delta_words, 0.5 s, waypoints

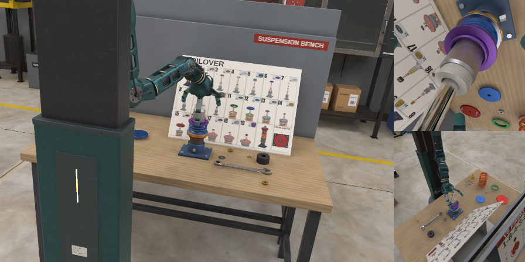R 55 485 1457, 4 91 42, -91 21 -37, 148, tips 0 -84 152, 72 42 152, -72 42 152. Base. Camera 692, 3 37 93, 100 -9 0

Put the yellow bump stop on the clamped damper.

R left 11 up 24 near 43 tipaway 0 close 4t500506500i495497500m505497500 B500500500
